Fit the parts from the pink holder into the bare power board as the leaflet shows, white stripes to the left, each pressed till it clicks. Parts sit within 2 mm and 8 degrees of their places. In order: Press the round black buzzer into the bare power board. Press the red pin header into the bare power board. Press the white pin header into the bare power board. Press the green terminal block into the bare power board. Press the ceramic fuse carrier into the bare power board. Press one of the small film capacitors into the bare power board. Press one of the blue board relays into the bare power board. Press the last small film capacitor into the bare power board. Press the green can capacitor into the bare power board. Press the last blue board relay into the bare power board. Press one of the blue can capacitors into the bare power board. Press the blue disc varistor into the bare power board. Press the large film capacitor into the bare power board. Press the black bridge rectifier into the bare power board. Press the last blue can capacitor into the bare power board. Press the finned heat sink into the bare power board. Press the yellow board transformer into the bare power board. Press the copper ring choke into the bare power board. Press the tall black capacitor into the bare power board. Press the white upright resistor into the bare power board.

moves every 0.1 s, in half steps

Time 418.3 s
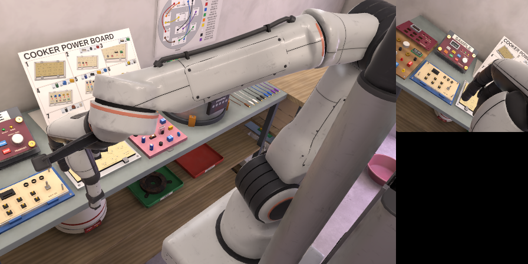C540 R457627357500600499431501572061t522509677i522621678m509562605r486557594l469555585e579543373

R520500589t500511500i500487492
R522500589503502503500t500510496i501488484
R524498590t500509491i502489482
R525498586504502501500t501510483i502490488
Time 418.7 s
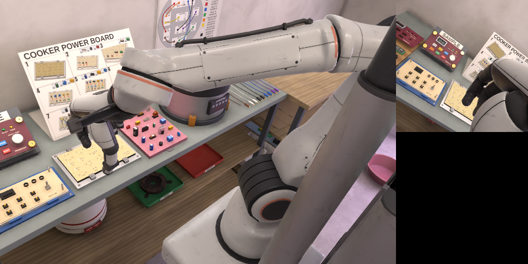C540 R462627377499600499431500573037t522523672i523602661m509562605r486557594l469555585e591547369

R526500584i502490495
R528500585t501504490i501494499
R532498587502504501500t501507494i500495500
R534500585t501511496i500495500
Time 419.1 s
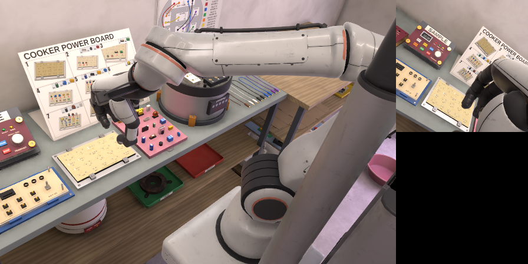C540 R468627395499600499432500574024t523532657i524593657m509562605r486557594l469555585e596549358

R534500581
R536498582504502500500t501507500
R537498582t501502500
R541500579504502501500t500501500
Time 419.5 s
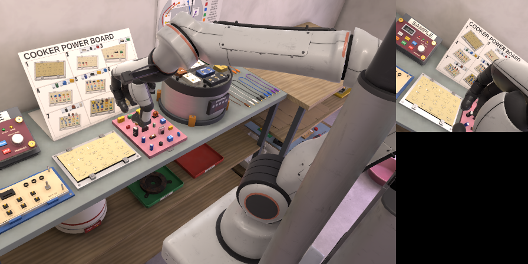C540 R475627413499600500433499574012t524542655i525590657m509561605r486557594l469555585e594550346

R543500580t500502500i500499500
R545498579t500500499i500498499
R548500578t501503498i501494498m500500497r500500497l501501497
R548502576503504499500t500501499i500499499m500501500r500500501l501500500
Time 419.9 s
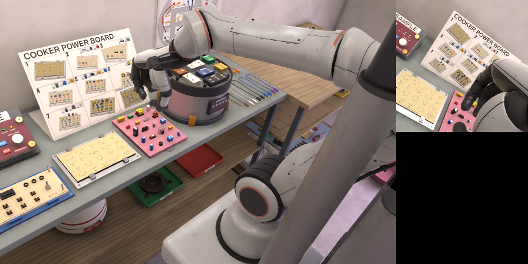C540 R485627430498600500433498574010t524543654i525588656m509561604r486557593l470556584e585549337

R549508574t500503499i500497499m500500499r500500499l501500499
R551518575t500500501i500502501m500500502r500500502l500500501
R553534575502502501500t500500501i500501501
R554544573
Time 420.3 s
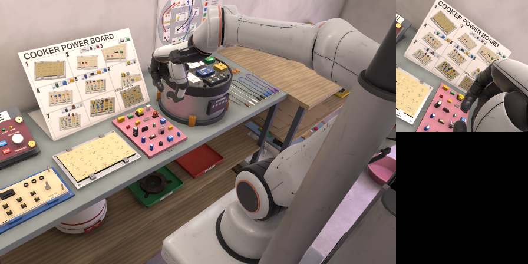C540 R495631447498600501434498575008t525545654i525588656m509561605r486557594l470556584e572546337

R552552571
R552558566504502500500
R547554558
R538544546
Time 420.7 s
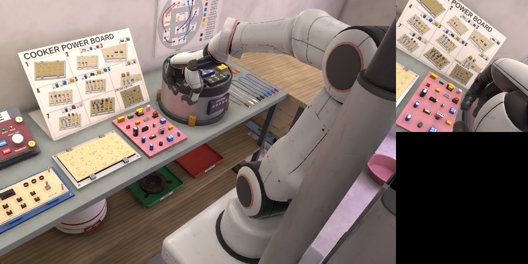C540 R506642461497600501435497576009t524545654i525588657m509561605r486557594l469556584e562542346

R524528533
R515516518
R506508507
hold
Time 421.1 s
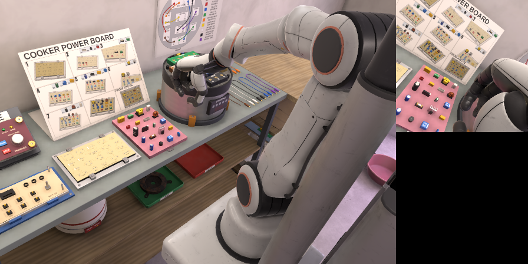C540 R510647466498600502435497576009t524545654i525588657m509561605r486557594l469556584e560541352

hold
hold
hold
hold
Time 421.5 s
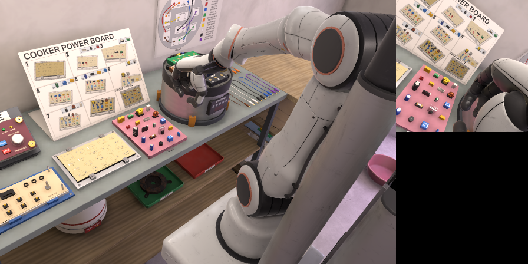C540 R510647466498600503435497576009t524545654i525588657m509561605r486557594l469556584e560541351

R498498499500504500500
R496498499500510500500
R493500497500516500500
R489502494500520500500
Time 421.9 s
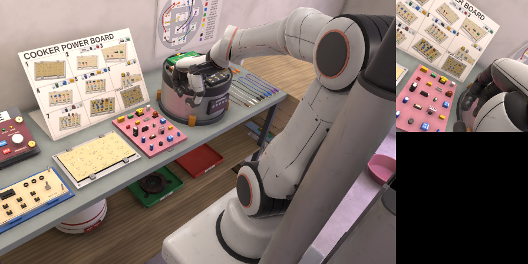C540 R509647466498600502442497582009t524545654i525588657m509561605r486557594l469556584e561541350

R488506493502524501500
R485510494502524501500
R485516494502524501500
R489520496502520501500
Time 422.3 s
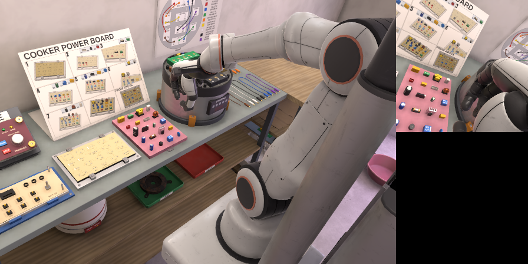C540 R506650465498600504458496591009t524545654i525588657m509561605r486557594l469556584e563541349

R491524496500518500500
R491526496500518500500
R489528496502518501500
R491530496502518501500
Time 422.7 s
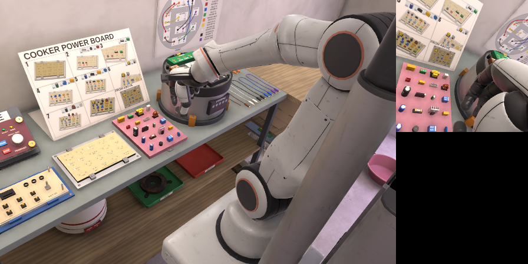C540 R503656464498600504470495595009t525545654i525588657m509561605r486557594l469556584e563541352

R491534496501518498500
R491534496503518499500
R491538496502518501500
R489544496502520501500
